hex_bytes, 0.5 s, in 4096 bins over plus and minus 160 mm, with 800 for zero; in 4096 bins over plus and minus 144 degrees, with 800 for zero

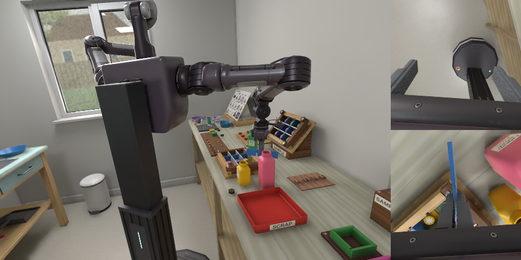R 290 424 905, 0 100 0, -48 0 -88, 3. L -268 146 1274, 0 100 0, 91 0 -41, 110. Base. Camera 552, -3 30 95, 99 10 0

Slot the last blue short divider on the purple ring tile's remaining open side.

28C6B58E68017FF62CFFF7FC7FB800800800800000800800800
